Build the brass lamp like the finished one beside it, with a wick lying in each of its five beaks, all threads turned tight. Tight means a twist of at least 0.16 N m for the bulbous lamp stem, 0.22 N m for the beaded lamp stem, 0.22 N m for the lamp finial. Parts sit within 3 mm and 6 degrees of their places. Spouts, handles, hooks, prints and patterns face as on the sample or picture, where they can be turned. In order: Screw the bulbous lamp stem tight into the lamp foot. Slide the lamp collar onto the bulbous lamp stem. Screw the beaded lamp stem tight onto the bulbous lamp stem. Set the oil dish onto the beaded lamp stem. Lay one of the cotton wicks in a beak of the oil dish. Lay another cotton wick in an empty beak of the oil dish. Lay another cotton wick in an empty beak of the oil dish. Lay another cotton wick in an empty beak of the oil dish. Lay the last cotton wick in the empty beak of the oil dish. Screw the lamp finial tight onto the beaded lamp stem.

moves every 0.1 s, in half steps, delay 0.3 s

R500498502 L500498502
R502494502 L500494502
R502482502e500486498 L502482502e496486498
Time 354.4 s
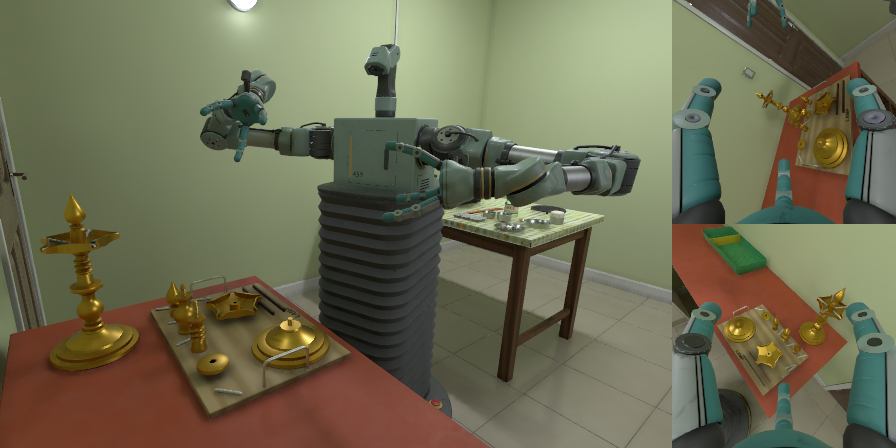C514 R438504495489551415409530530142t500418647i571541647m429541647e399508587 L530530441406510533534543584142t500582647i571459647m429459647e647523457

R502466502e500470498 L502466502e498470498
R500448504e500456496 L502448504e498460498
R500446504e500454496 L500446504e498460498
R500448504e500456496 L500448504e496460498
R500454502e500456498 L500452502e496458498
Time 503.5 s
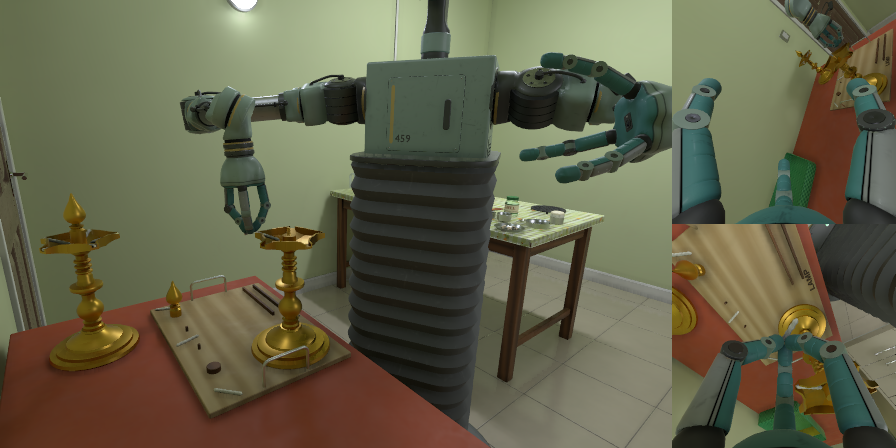C514 R460548445510600500596491474002t500491645i508505644m494505645e414494504 L568501375402510517520543588142t500582647i571459647m429459647e680493410

R583462454496468498500
R564488464498478498500
R538510478498488498500
R517516494
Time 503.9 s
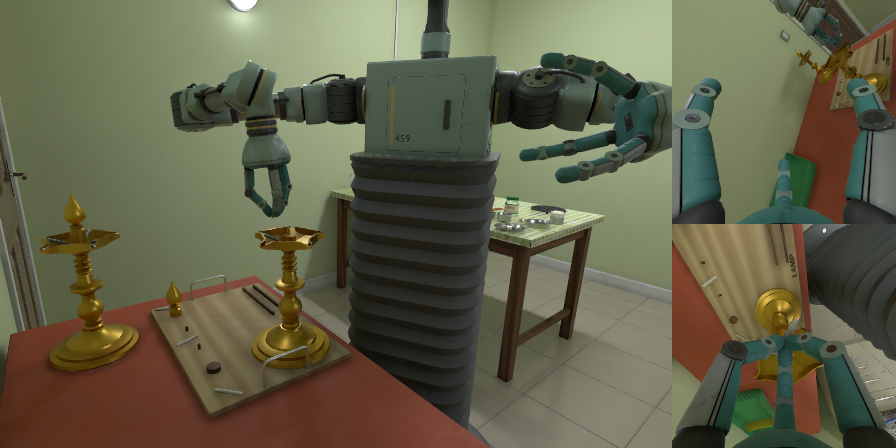C514 R473540438511599500599489495002t500491645i508505644m494505645e416492485 L568501375402510517520543588142t500582647i571459647m429459647e680493410

hold
hold
hold
hold
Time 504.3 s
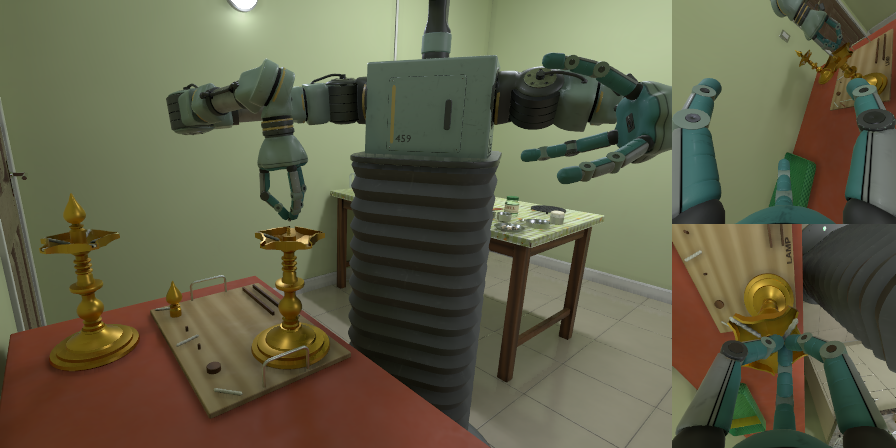C514 R479542435512599500599488500002t500491645i508505644m494505645e418494479 L568501375402510517520543588142t500582647i571459647m429459647e680493410

R487484507e495482514
R472472515
R447482531500500502500
R427510545500500504500
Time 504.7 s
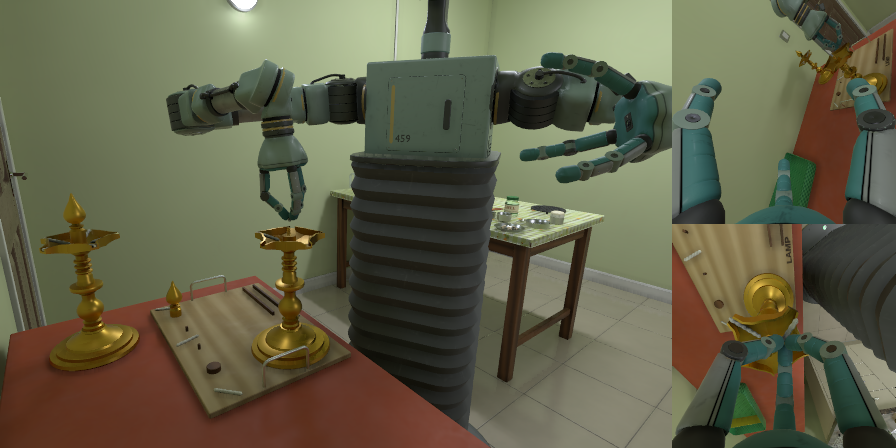C514 R478542435512599500599488500002t500491645i508505644m494505645e417494479 L568501375402510517520543588142t500582647i571459647m429459647e680493410

R415546550499500506500
R413570548499500506500
R418588540499500506500
R427598533499500506500
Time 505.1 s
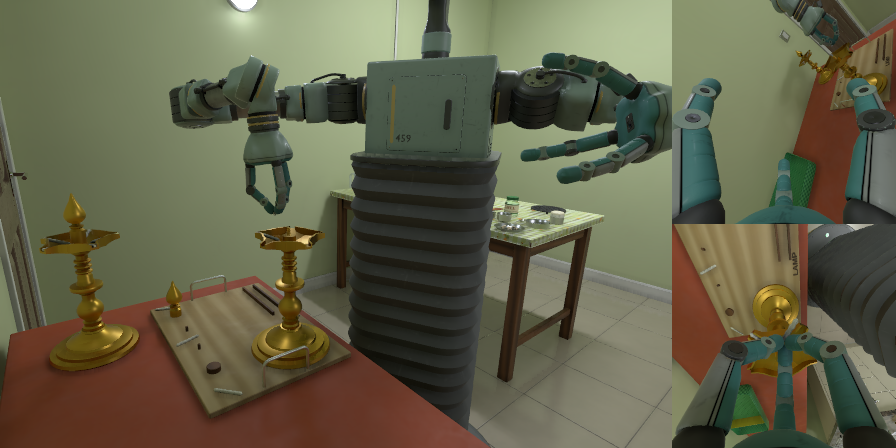C514 R467542441511599500599489500002t500491645i508505644m494505645e414491494 L568501375402510517520543588142t500582647i571459647m429459647e680493410

R435606524499500508500
R444612515499500508500
R453616506499500508500
R462618498499500508500
